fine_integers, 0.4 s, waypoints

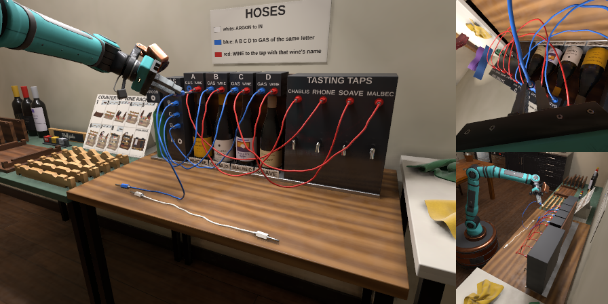R 824 107 326, 53 -68 -51, 32 72 -62, 15. Camera 99 -403 427, 86 41 -32, 42 -91 -3
82445,10750,32631,1178,22705,-9765,1451

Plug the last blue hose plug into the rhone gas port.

90038,17950,32810,-2125,21831,-10013,0
